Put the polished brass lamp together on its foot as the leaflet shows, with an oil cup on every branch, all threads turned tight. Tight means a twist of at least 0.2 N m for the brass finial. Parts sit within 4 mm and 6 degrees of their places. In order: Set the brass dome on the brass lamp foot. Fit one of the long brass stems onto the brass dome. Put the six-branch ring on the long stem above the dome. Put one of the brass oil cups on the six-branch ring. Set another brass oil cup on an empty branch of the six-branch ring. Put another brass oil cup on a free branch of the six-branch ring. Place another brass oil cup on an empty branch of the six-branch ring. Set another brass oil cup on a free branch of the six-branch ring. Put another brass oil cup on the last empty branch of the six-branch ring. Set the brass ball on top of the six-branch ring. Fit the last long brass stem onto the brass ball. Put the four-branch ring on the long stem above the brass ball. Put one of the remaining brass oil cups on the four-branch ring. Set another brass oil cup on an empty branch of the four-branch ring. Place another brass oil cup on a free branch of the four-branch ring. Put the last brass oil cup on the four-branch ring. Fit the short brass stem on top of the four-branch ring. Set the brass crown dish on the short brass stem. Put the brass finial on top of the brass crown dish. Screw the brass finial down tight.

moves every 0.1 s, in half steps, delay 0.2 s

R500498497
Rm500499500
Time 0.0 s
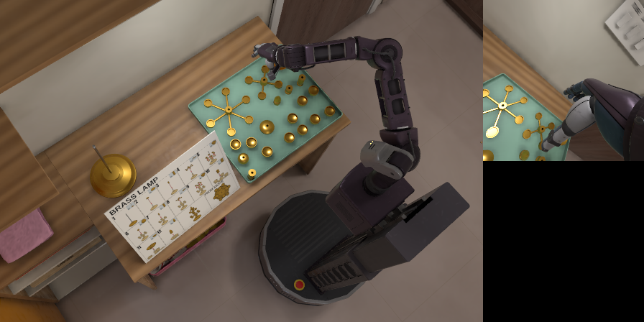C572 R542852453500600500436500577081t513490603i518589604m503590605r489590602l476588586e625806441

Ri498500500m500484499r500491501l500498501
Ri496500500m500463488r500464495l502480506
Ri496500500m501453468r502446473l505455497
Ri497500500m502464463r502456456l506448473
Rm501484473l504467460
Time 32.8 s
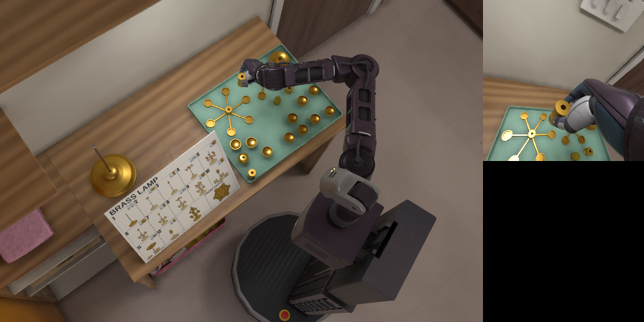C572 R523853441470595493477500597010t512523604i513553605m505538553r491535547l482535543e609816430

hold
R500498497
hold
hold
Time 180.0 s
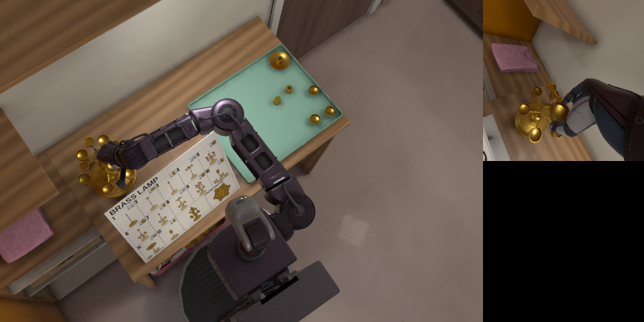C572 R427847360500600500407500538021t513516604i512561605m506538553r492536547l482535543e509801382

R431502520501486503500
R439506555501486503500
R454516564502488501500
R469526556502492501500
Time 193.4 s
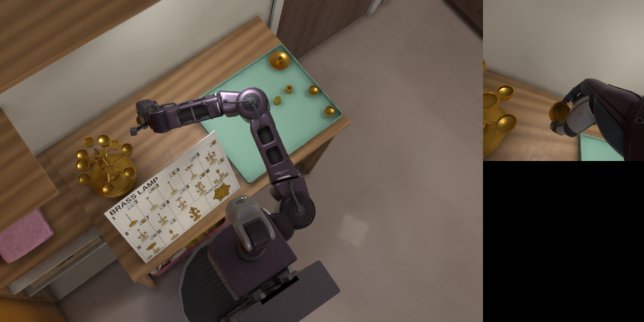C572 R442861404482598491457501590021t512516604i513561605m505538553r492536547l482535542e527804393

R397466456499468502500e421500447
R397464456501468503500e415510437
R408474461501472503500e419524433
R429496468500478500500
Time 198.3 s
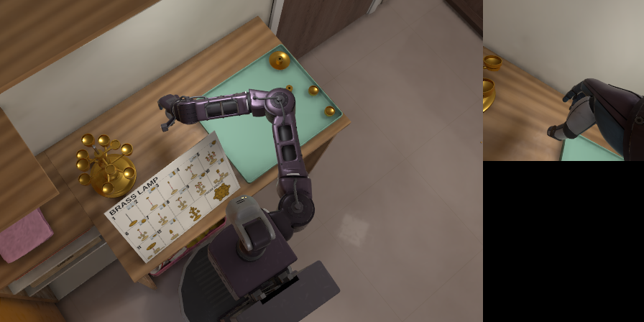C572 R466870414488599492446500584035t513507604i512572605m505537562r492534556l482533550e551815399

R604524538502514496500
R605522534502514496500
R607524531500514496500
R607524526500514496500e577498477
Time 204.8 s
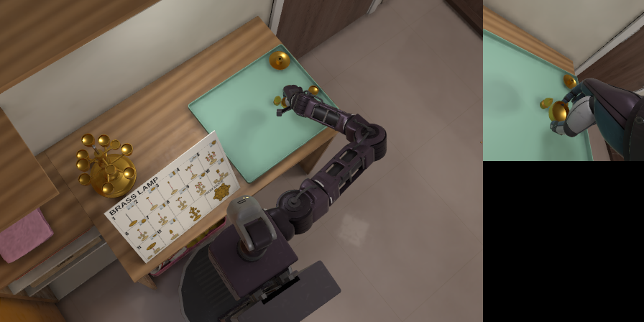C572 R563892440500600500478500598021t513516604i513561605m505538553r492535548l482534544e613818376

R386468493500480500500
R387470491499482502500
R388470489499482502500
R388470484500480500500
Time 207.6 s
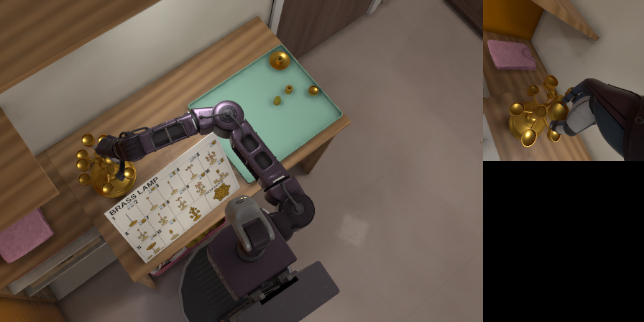C572 R425852367500600500407500537021t514516605i513561605m505538553r492536547l482535543e511807384

hold
hold
hold
hold
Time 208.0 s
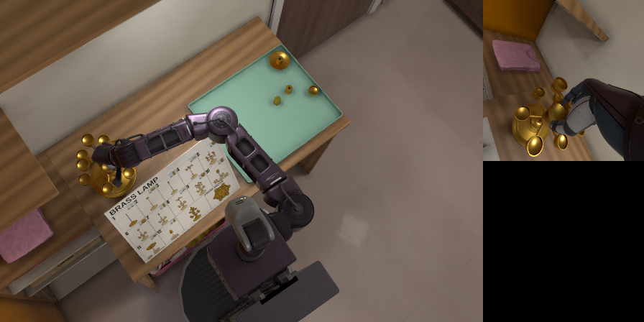C572 R423857365500600500406500535021t514516605i513561605m505538553r492536547l482535543e508811382

R501500498
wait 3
R502498496
R504498497
hold
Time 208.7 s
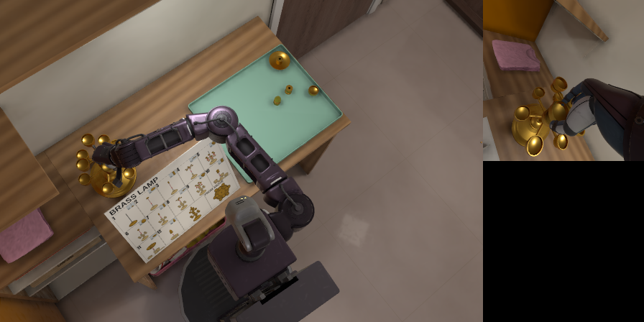C572 R423857365500600500406500535021t514516605i513561605m505538553r492536547l482535543e508811382

hold
hold
R504504497
R504508495
R504512495
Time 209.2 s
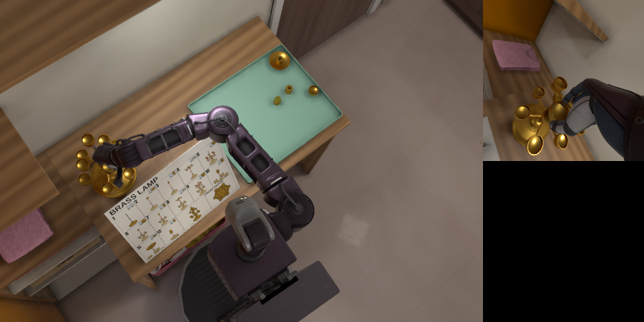C572 R423857365500600500406500535021t514516605i513561605m505538553r492536547l482535543e509811382

R502514496t502513497i501487497
R501512498t501504499i500496499
R501508498t500499500i500501500
Rt499497500i500503500
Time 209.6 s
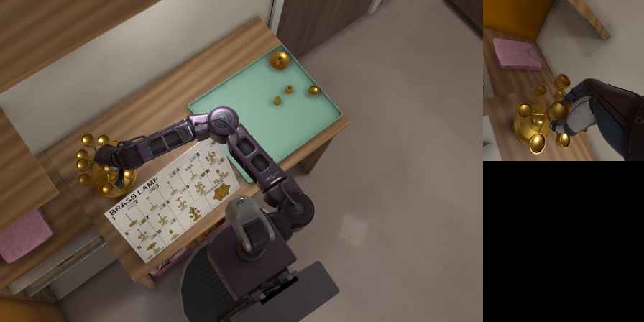C572 R424860364500600500406500535021t514516604i513562605m505538553r492536547l482535543e509813382

Rt499495500i500505500
Rt499492500i500508500m500499504r500500501l500500502
Rt499494500i500506500m500499506r500498505l500499503
Rt499497500i500503500m500499506r500499504l500498506
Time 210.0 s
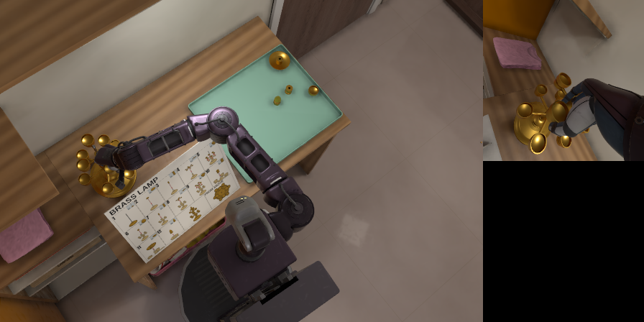C572 R424861364500600500406500535027t514512605i513566605m505538553r492536547l482535543e509813382

Rm500500505
R501488498r500500502l500500503
R504468500m500500502l501500501
R517460510t500499500i500501500r500500502l501500501
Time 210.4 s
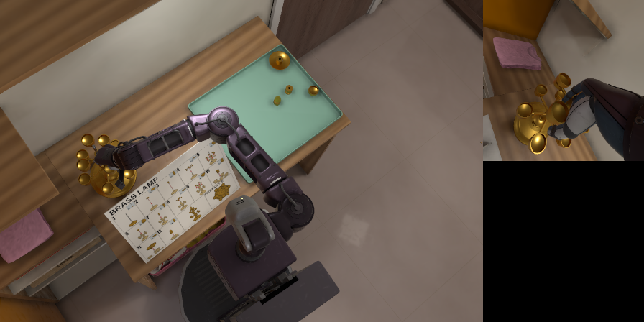C572 R424861364500600500406500535033t513508605i513571605m505536560r492534552l482533549e509813382

R541470526501500498500m500500501r500500502
R564484543l500500501
R581492558e583490548
R591496565r500500501e598492546
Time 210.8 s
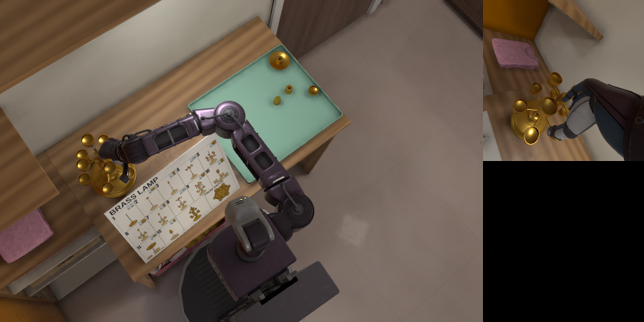C572 R429854368500600500406500535034t513507605i513571605m505536562r492534554l482533550e513810385

R595498565e602496542
R595498565e604502532
R593496566e603498525
R593498566e605500517
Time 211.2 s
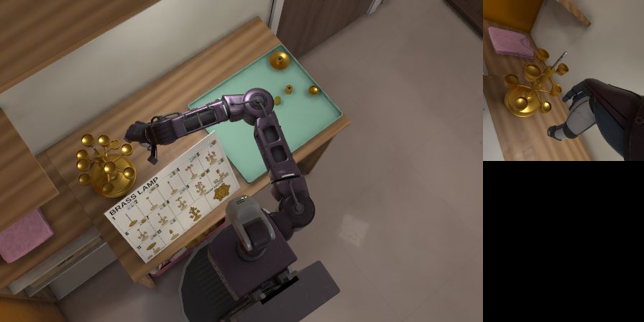C572 R448853383500600500406499535035t513507605i513571605m505537562r492534555l482533550e532809395

R593494566
R592498563
R592496563
R593496566
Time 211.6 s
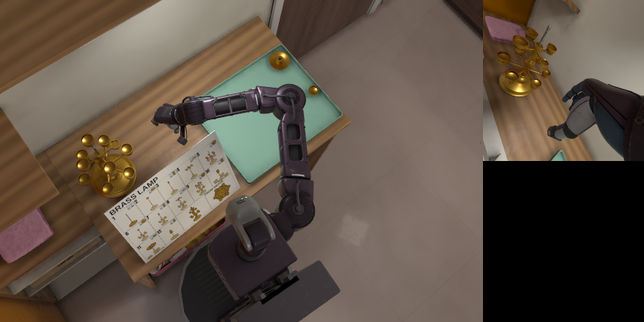C572 R468853397500600500406500535035t512507605i513571605m505537562r492534555l482533550e554809399

R593496566
R591500565e580498480
R593502564500502500500
R594506562500506500500
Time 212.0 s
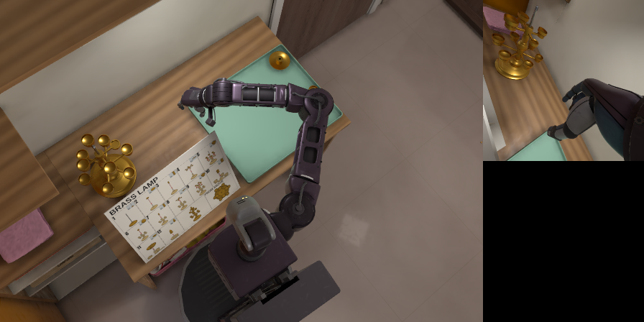C572 R490853414500600500406500535035t513507605i513571605m505537562r492534555l482533550e578810397

R596512559500510500500
R597520557500516500500
R597526553501520498500
R597534548501522498500
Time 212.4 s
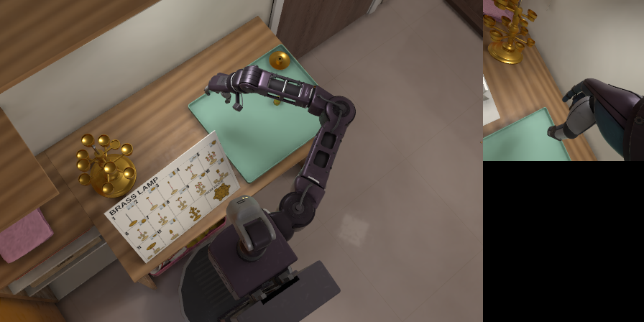C572 R507855426499600500408499539035t513507605i513571605m505537562r492534555l482533550e589811393

R596538545500526500500
R597546544500530500500
R595550538501534498500
R594552536501536498500e534500474
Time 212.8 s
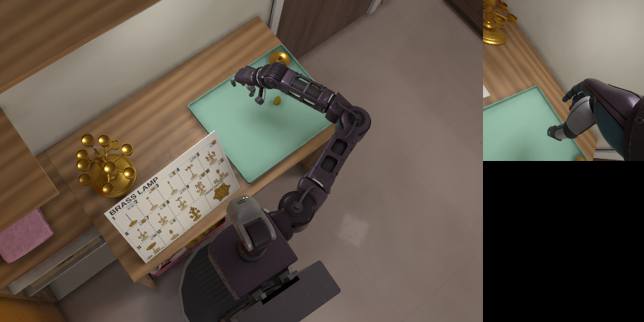C572 R528862437499600500416499555035t513507605i513571605m505537562r492534555l482533550e600814387

R594554536500536500500
R594552536500534500500
R594554536501534498500
R594552536501536498500
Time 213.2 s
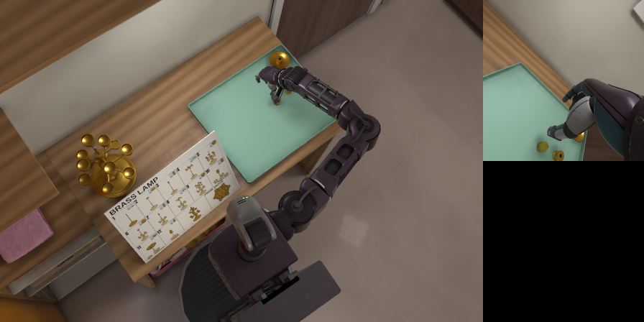C572 R550875446499600499435500576035t513507605i513571605m505537562r492534555l482533550e609815380

R594554536501536498500
R594554536501536498500
R594554536502536501500
R591554537502536501500
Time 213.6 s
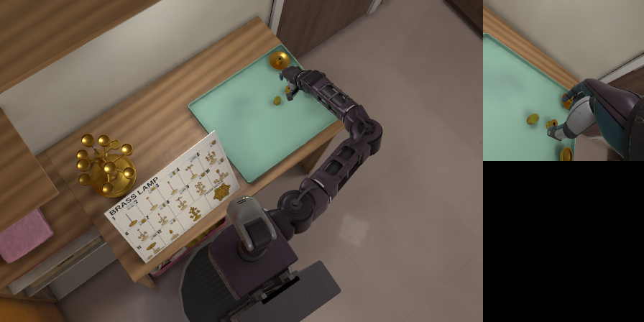C572 R568885453500600499454501589035t512507605i513571605m505537562r492534555l482533550e610817379

R589554536501534498500
R586558534501532498500
R574562531501530498500
R553560523501522498500
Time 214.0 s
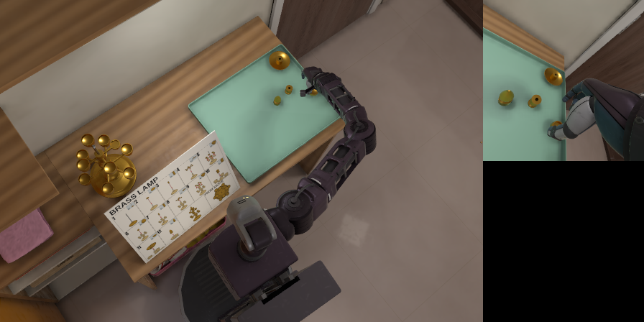C572 R587897461500600499477500597035t513507605i513571605m505537562r492534555l482533550e607821381

R526554510
R506538501
R497518496502502501500
hold
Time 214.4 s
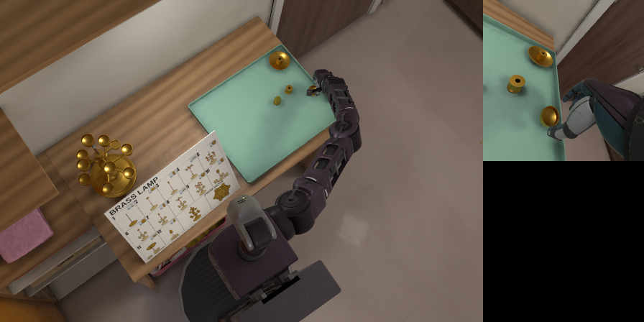C572 R597909465500600499490501599035t512507605i513571605m505537562r492534555l482533550e600831384

hold
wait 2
R496496498
R495496497
R495496497
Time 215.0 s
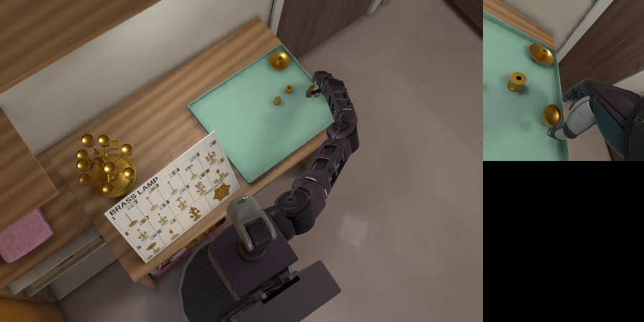C572 R597910465499600500490500600035t513507605i513571605m505537562r492534555l482533550e598833384

hold
R497498496
hold
hold
R499510497
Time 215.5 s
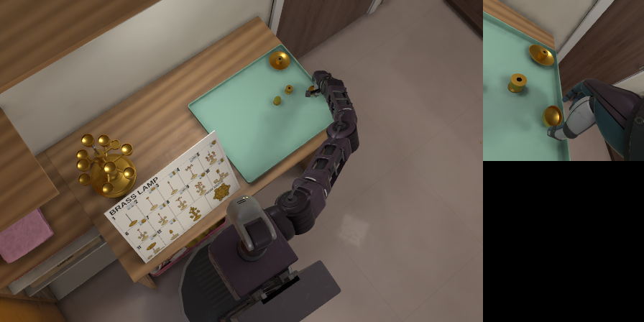C572 R596910465499600500490500600035t513507605i513571605m505537562r492534555l482533550e598833385

R499524497t500505500i500495500
R497528496
R497522496i500495500
R497512496t500504500i500495500
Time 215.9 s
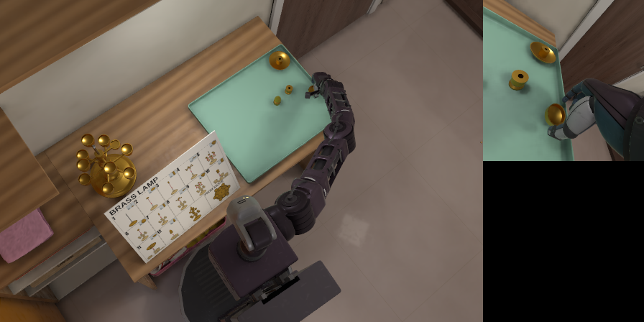C572 R596913465499600500490500600031t513509605i513569605m505537562r492534555l482533550e596835385

Rt500504500i500495500
Rt500504500i500495500
Rt500504500i500495500
Rt500502500i500497500
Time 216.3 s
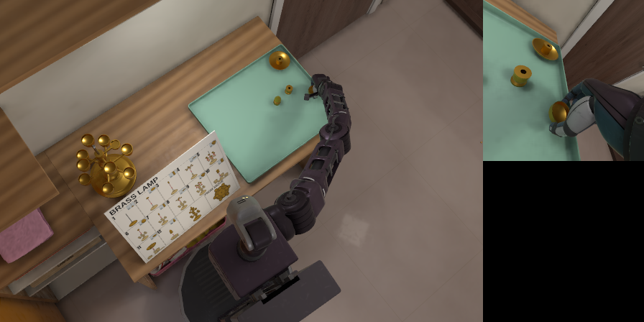C572 R596916465499600500490500600024t513513605i513564605m505537562r492534555l482533550e594839385

Rt501509498i501491498m500500499r500500499l500500499
Rt501515497i502486497m500500497r500500497l501500498
Rt501517497i502484496
Rt501517497i502483496m500500497l501500498
R499484497m500500497r500500498l500500498
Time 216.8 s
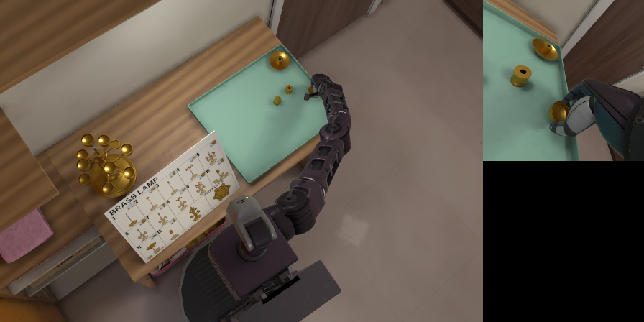C572 R596916465499600500490500600022t513515604i513562605m505537561r492534554l482533549e594839385

R498462499r500500498l500500498
R487442494501496498500i501483496m500500497r500500498l500500498e536438499
R470434484501492498500
R448440469500488500500m500500498r500500498l500500498
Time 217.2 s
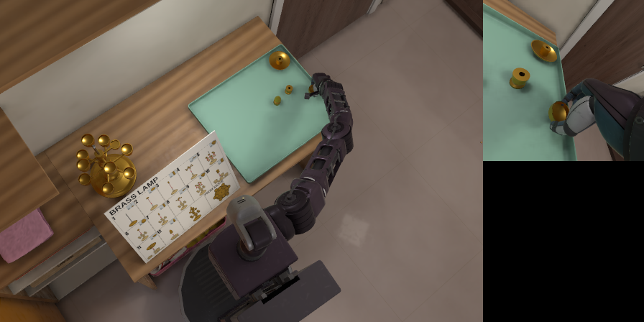C572 R596913465500600500490500600021t513515604i514561605m505537557r492534551l482533547e596836385

R424454460499482502500t501517496m500500498
R406462455499478502500
R399466452498476499500m500501498r499501498l500501499
R399466452498476499500
